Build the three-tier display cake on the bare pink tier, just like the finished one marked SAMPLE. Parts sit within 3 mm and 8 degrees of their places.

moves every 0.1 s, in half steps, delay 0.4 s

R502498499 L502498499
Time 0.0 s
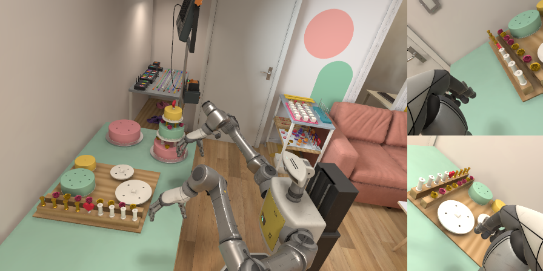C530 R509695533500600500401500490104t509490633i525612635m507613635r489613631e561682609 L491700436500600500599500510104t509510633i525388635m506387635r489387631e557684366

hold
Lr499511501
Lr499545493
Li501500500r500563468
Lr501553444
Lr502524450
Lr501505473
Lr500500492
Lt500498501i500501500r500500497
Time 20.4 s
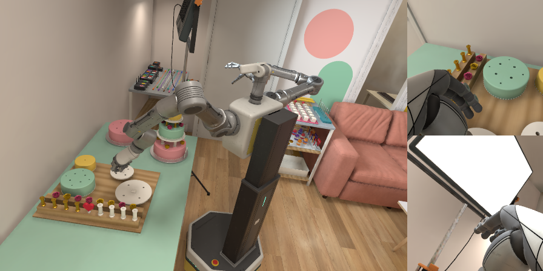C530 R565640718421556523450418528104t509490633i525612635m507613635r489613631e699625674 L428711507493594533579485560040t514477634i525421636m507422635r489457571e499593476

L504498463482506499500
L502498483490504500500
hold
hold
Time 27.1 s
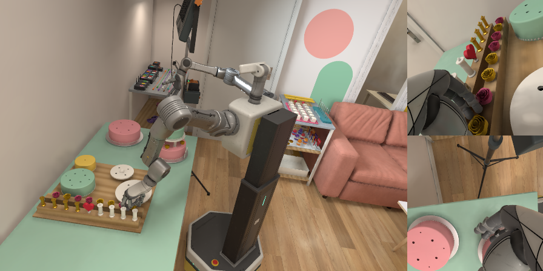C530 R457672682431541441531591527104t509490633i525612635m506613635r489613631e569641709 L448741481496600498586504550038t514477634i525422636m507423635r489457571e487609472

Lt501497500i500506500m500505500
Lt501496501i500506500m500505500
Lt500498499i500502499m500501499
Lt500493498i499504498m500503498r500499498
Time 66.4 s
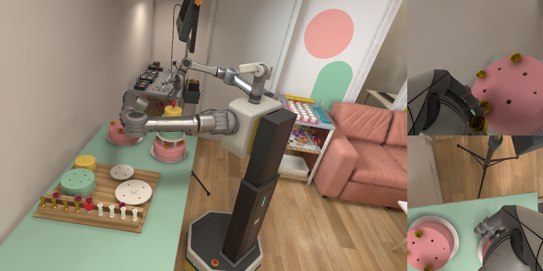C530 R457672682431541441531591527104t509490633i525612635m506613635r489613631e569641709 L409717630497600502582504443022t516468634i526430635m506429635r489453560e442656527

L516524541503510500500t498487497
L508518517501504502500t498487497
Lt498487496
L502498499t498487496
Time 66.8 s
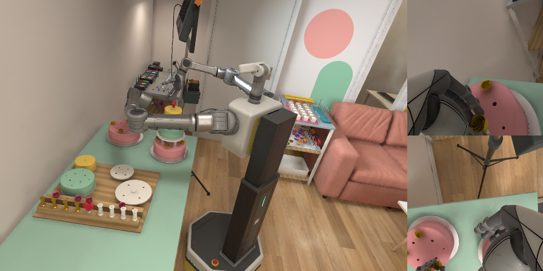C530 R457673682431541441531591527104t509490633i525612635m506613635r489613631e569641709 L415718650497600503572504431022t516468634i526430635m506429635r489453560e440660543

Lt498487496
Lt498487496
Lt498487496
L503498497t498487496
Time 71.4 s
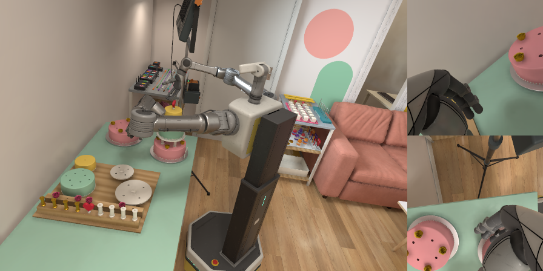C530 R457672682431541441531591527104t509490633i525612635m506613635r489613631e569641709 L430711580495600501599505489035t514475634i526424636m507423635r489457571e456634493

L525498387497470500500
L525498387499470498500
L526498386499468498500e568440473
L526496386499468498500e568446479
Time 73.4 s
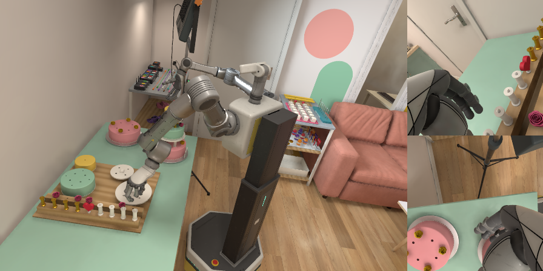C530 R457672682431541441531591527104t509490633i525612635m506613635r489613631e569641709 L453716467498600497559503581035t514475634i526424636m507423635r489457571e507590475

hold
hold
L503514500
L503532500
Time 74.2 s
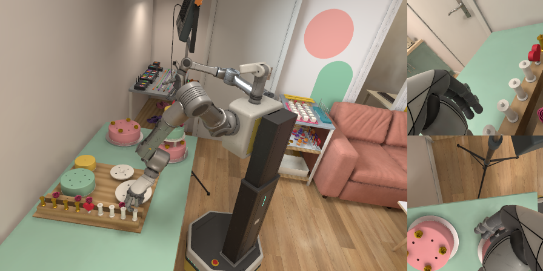C530 R457672682431541441531591527104t509490633i525612635m506613635r489613631e569641709 L454724466497600497557504582035t514475634i526424636m507423635r489457571e500596473

L503520500
hold
hold
Lt500498500i500502500m500501500
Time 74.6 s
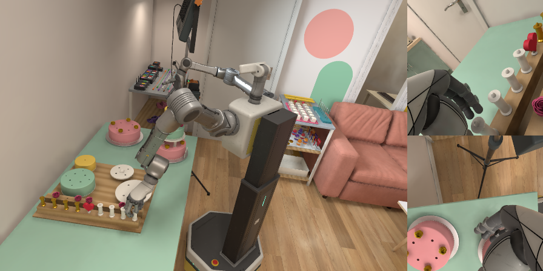C530 R457672682431541441531591527104t509490633i525612635m506613635r489613631e569641709 L453733466497600497558504582035t514475634i526424636m507423635r489457571e494602472

Lt501495500i500506500m500505500
Lt501495500
L503498500t501495500i500506500m500505500
Lt501496500i500506500m500505500
Lt501496500i500506500m500505500
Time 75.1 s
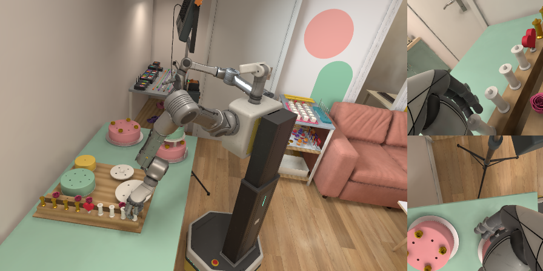C530 R457672682431541441531591527104t509490633i525612635m506613635r489613631e569641709 L453734466497600497557504582034t515474634i526425636m507424635r489457571e493603472

Lt501496500i500506500m500505500
Lt501496500i500506500m500505500
Lt501496500i500506500m500505500
Lt500501500i500501499m500505500
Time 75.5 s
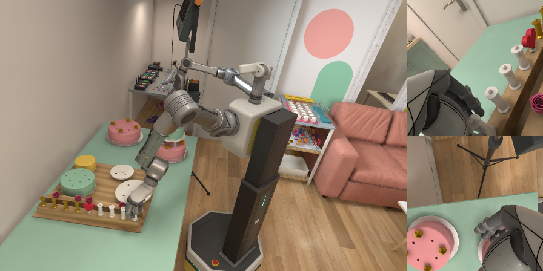C530 R457672682431541441531591527104t509490633i525612635m506613635r489613631e569641709 L453734466497600497557504582020t516468634i526433636m507431635r489457571e493603472

Lm500505500
Lt501494498i499505498m500501499
Lt501487497i499507499m499501498r500500497
Lt501489497i499506499
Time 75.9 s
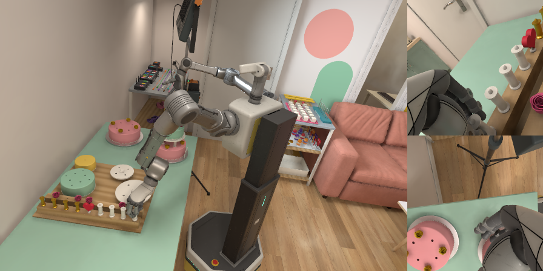C530 R457672682431541441531591527104t509490633i525612635m506613635r489613631e569641709 L453734466497600497557504582012t516465635i526438636m507436635r489457571e493603472

L503494500t501489497i498506498m500503498r500500497
L503476500t501491498i498507498m500503499r500500497
L503454500t501491498r500500497e537470501
L503436503t501490497r500500497e549458504
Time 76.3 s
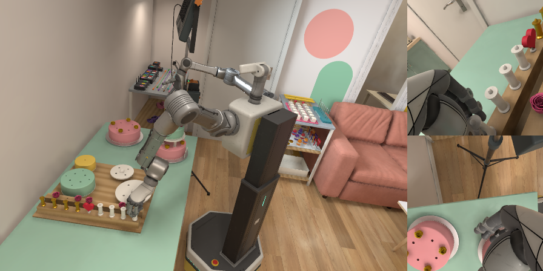C530 R457672682431541441531591527104t509490633i525612635m506613635r489613631e569641709 L453734466497600497557504582010t516464634i527439636m507437635r489457570e493603472

L500430513500502500500t501490497r500499497e550454508
L487436541500506500500e534464511
L474448573500512500500t501489497i498509497m500503499r500499497e513482510
L463468597500516500500t501487496m500504498e488504504
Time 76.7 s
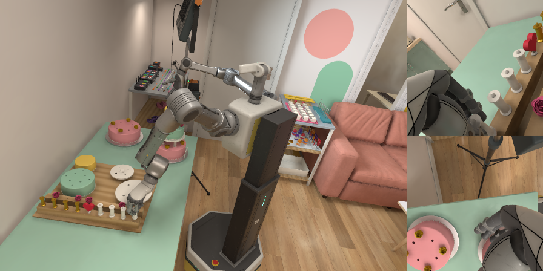C530 R457673682431541441531591527104t509490633i525612635m506613635r489613631e569641709 L453728466497600496557504582010t516464634i526439636m507438635r489457566e499597473

L460484607500516500500t501487496r500499498e468518498
L462492608502516499500t501487496e456532497
L462490608503518500500t501487496i497509496r500498499e450538499
L462490608501518502500t501487496m500503499e443542500
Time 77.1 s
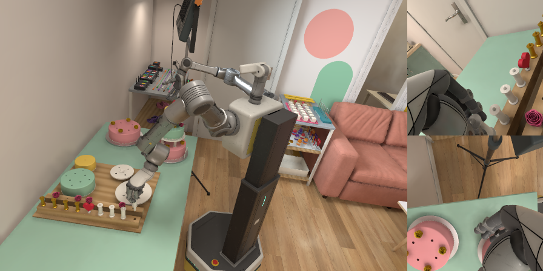C530 R457672682431541441531591527104t509490633i525612635m506613635r489613631e569641709 L449716476497600496562505578010t516464634i526439636m507438635r489455562e503593475

L463490610501518502500t501487496e437548505
L462492608501516502500t501487496e434554507
L462492608501516502500t501487496
L462490608500518500500t501487496
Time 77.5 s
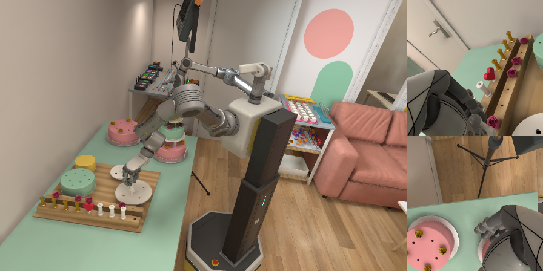C530 R457672682431541441531591527104t509490633i525612635m506613635r489613631e569641709 L441714499497600497571504570009t516464634i526439636m507438634r489454561e494600474

L462490608500518500500t500487496
L462490608501516502500t500487496
L462490608501516502500t500487496i498510497
L462490608501518502500t500487496
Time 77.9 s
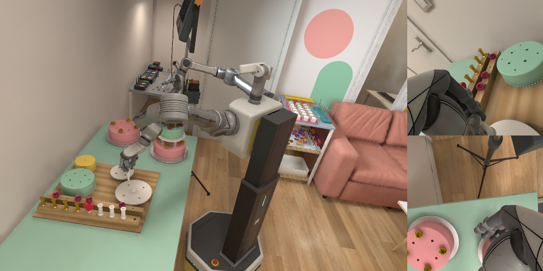C530 R457673682431541441531591527104t509490633i525612635m506613635r489613631e569641709 L432712521497600497579505562010t516464634i526439636m507438635r489453560e480611477

L462490608501518502500t500487496
L463492607501518502500t500487496
L463492607501516502500t500487496
L462490608501516502500t500487496i498510496e444550574
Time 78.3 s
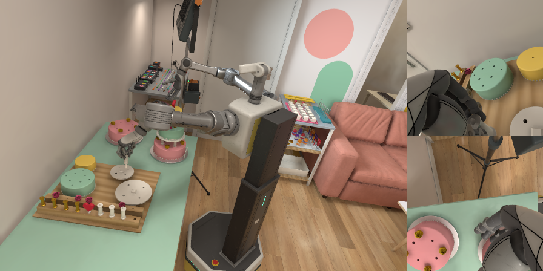C530 R457672682431541441531591527104t509490633i525612635m506613635r489613631e569641709 L423711543497600497586504552010t516464634i526439636m507438635r489453560e466624484

L463490610501516502500t500487496m500503499
L463488610501518502500t500487496
L463490607501518502500t500487496
L462490606501518502500t500487496
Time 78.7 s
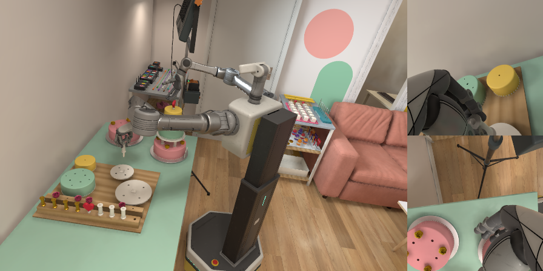C530 R457672682431541441531591527104t509490633i525612635m506613635r489613631e569641709 L415709566496600498591504541010t516464634i526439636m507438635r489453560e454636497

L462490606501516502500t500487496
L462490608501516502500t500487496
L462490608501518502500t500487496
L462490608503518503500t500487496
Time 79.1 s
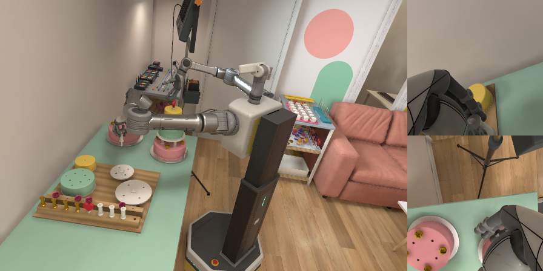C530 R457672682431541441531591527104t509490633i525612635m506613635r489613631e569641709 L406708588497600498595504530009t516464634i526439636m507438635r489453560e445644513

L462490606503518503500t500487496
L462492606503516503500t499487496
L460496607501516502500t499487496
L461504604501516502500t499487496m500502499
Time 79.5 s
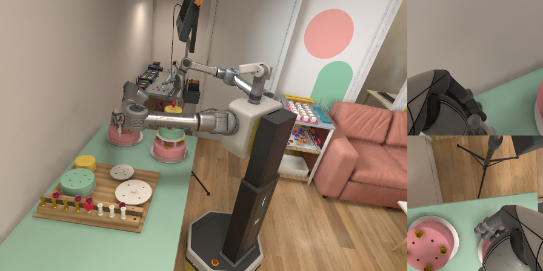C530 R457673682431541441531591527104t509490633i525612635m506613635r489613631e569641709 L398706611497600498598503518009t516464634i526439636m507438635r489453560e441648532

L465514593503516503500t499487496
L478528562503510503500t499487496
L490538526t499488496
L498528504t499488496
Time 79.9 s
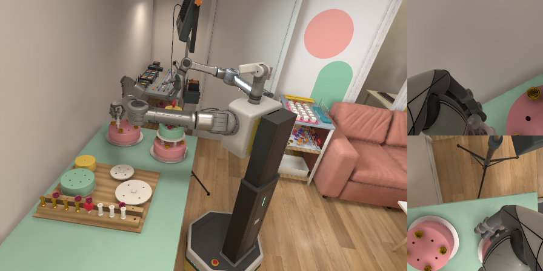C530 R457672682431541441531591527104t509490633i525612635m506613635r489613631e569641709 L389705633497600499600503506009t516464634i526439636m507438635r489453560e440651552

Lt499488496i497510496
L503498497501502502500t499487496
Lt499487496
Lt499487496m500502500
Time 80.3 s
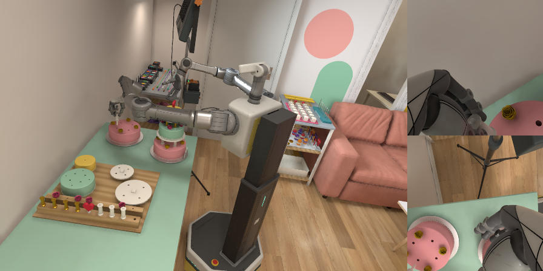C530 R457673682431541441531591527104t509490633i525612635m506613635r489613631e569641709 L385711645497600499600503500010t516464634i526439636m507437635r489453560e441655561

L503498500t499487496
L501506502t499487496
L501516502t499487496
L501524502t499487496
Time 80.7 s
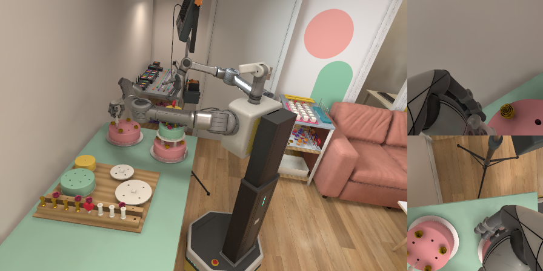C530 R457672682431541441531591527104t509490633i525612635m506613635r489613631e569641709 L385712644496600500600504500010t516464634i525439636m507438635r489453560e441655560

L502526499t499487496
L503528497t499488496
L505530496t499488496
L505530496t499488496
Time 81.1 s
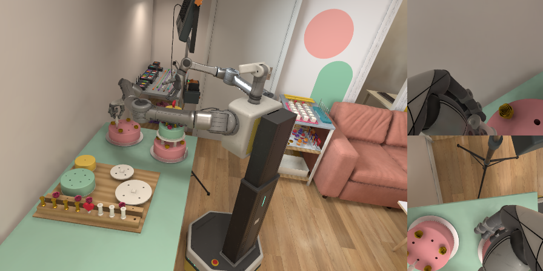C530 R457672682431541441531591527104t509490633i525612635m506613635r489613631e569641709 L384715645496600500600504499010t516464634i525439636m507438635r489453560e441656561

L503526497t499490497i499508497
L504514499t500497499i500503499m500501500
Lt500501500i500499500m500499500
hold
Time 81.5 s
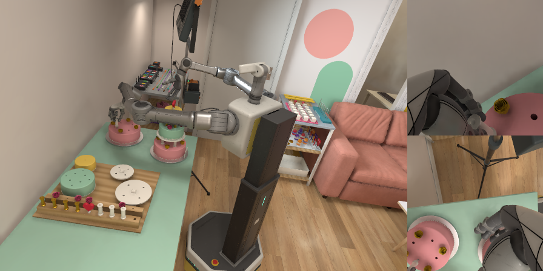C530 R457672682431541441531591527104t509490633i525612635m506613635r489613631e569641709 L384721644496600500600504500010t516464634i525439636m507438635r489453560e442659561

L503500500i499499500m500498500
Lt500501500i499499500
Lt500503500i499497500m500496500
Lt499507500i500491500m500492500r500501503
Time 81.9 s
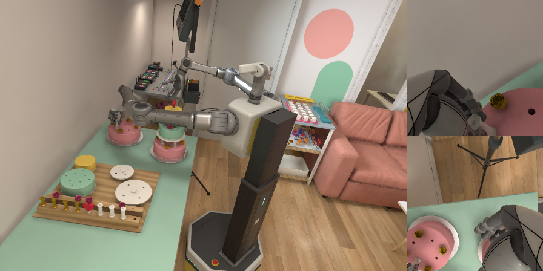C530 R457672682431541441531591527104t509490633i525612635m506613635r489613631e569641709 L385724644496600500600504500012t516466634i526438636m507437635r489453560e442660561

Lt499509500i500487499m500489500r500501506
Lt499506500m500492500r500501506
Lt500502500i500495500r500501506
Lr500502505
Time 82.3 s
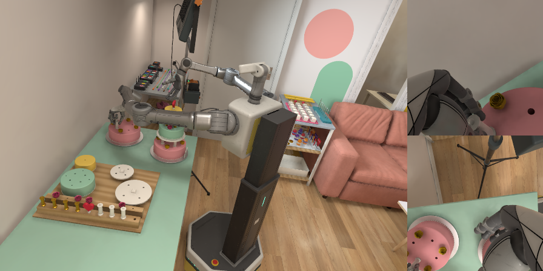C530 R457672682431541441531591527104t509490633i525612635m506613635r489613631e569641709 L384724644496600500600504500017t516468634i525436636m507434635r489453560e442661561

L504492499t500499500
L503472497r500501502
L505450493500498500500t500501500i500499500m500499500
L512436470500494500500
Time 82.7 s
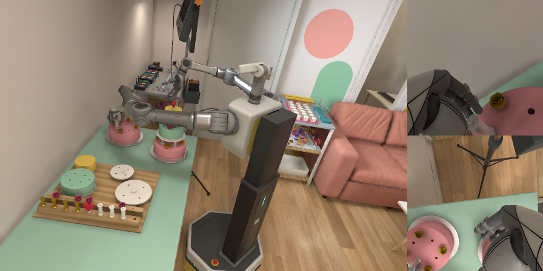C530 R457672682431541441531591527104t509490633i525612635m506613635r489613631e569641709 L385724644496600500600504500034t514475634i525424635m507425635r489455568e442661561

L520434442498492501500m500499500
L527456416500488500500e492482429
L533482398500484500500e496496419
L536500391499482498500e499496413
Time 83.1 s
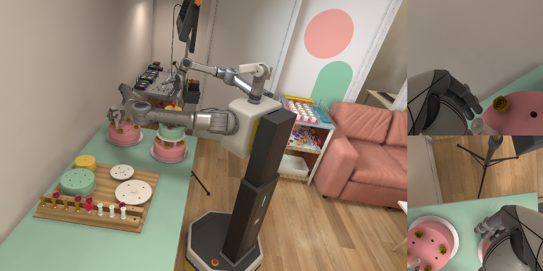C530 R457672682431541441531591527104t509490633i525612635m506613635r489613631e569641709 L385718643496600500600504501034t514474634i525424636m507424635r489456571e441656558

L536504391499482498500
L537504390499482498500
L537502390499482498500
L537502390499484498500
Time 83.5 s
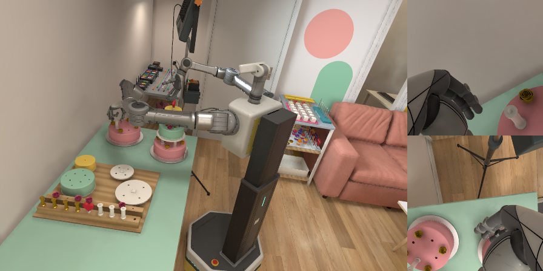C530 R457672682431541441531591527104t509490633i525612635m506613635r489613631e569641709 L390711626495600500599505510036t514475634i525423636m507423635r489456571e440653540

L537502390499484498500
L537502390499482498500
L536504389499482498500
L537504390499482498500
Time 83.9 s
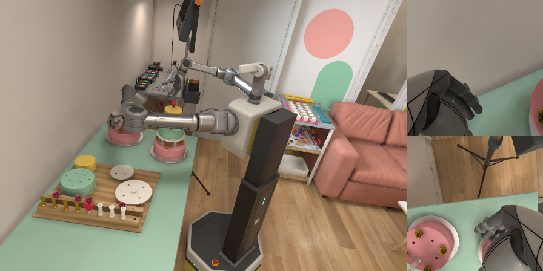C530 R457672682431541441531591527104t509490633i525612635m506613635r489613631e569641709 L397712604495600500597505522036t514475634i525423636m507423635r489456571e443649521

L537504390499482498500
L537502390499482498500
L536502389499482498500
L536502391499484498500
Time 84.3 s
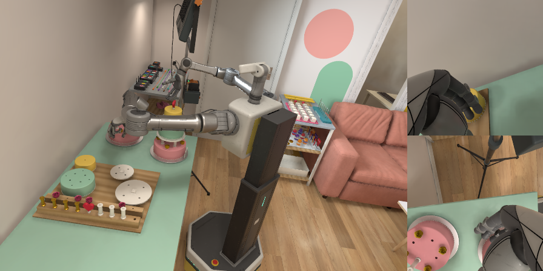C530 R457672682431541441531591527104t509490633i525612635m506613635r489613631e569641709 L404713581495600499594505533036t514475634i525423636m507423635r489456571e449642504

L537504390499484498500
L537502390499482498500
L536502391499482498500
L536502391499482498500
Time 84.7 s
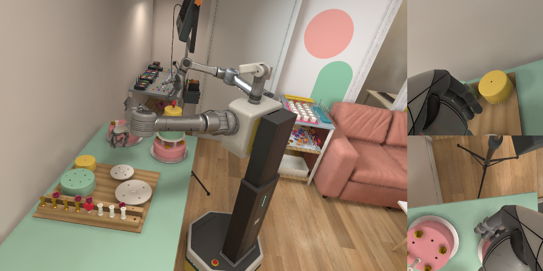C530 R457672682431541441531591527104t509490633i525612635m506613635r489613631e569641709 L411714559495600499589505544036t514475634i525423636m507423635r489456571e459632490

L536502391499484498500
L536500391500484500500
L537500393500482500500
L537502393500482500500
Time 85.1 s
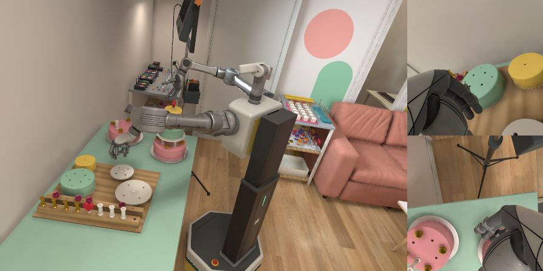C530 R457672682431541441531591527104t509490633i525612635m506613635r489613631e569641709 L418715536496600498584504555036t514475634i525423636m507423635r489456571e471620481

L537502393499484498500e548458489
L536502391499484498500e546464491
L536502391498482501500
L536502391498482501500
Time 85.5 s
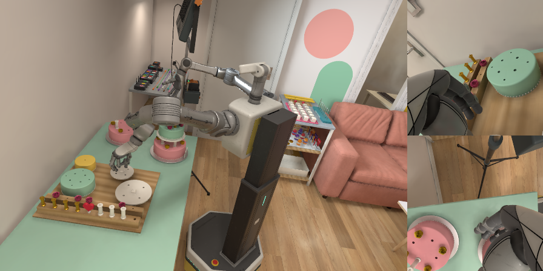C530 R457672682431541441531591527104t509490633i525612635m506613635r489613631e569641709 L425716514496600498576504565036t514475634i525423636m507423635r489456571e483607477

L537502393499484498500
L535502394499484498500
L533506401498484501500
L525512426498488501500
